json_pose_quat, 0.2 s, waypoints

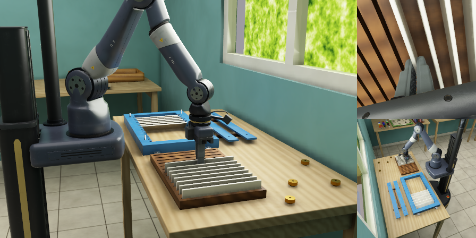R 383 -242 25, 0 0 -100, -1 -100 0, 5. Base. Camera 5 -1312 448, 27 93 -24, 96 -28 0
{"arm": {"position": [0.383, -0.242, 0.025], "rotation": [0.001, -1.000, 0.004, -0.001], "gripper": 0.005}, "base": [0.000, 0.000, 0.000]}

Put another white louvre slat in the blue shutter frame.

{"arm": {"position": [0.383, -0.242, 0.045], "gripper": 0.000}}
